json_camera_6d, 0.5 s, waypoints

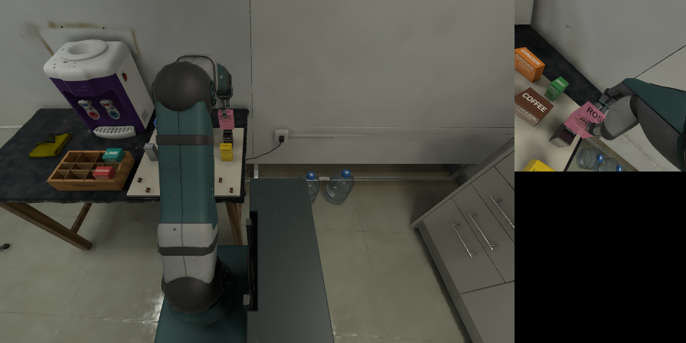R -133 -252 921, 1 60 80, -1 -80 60, 27, tips 15 24 124, 24 66 125, 7 66 125. Base. Head -90 52. Camera 1533, 0 -61 -79
{"arm": {"position": [-0.133, -0.252, 0.921], "rotation": [-1.000, 0.009, 0.001, -0.006, -0.797, 0.604], "gripper": 0.027, "thumb": [0.015, 0.024, 0.124], "index": [0.024, 0.066, 0.125], "middle": [0.007, 0.066, 0.125]}, "base": [0.000, 0.000, 0.000], "head": [-1.570, 0.909]}

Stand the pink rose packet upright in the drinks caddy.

{"arm": {"position": [-0.129, -0.148, 0.843], "rotation": [-1.000, 0.002, 0.008, 0.003, -0.792, 0.610], "gripper": 0.011, "thumb": [0.016, 0.035, 0.122], "index": [0.023, 0.060, 0.124], "middle": [0.006, 0.060, 0.123]}, "base": [0.000, 0.000, 0.000], "head": [-1.567, 0.909]}
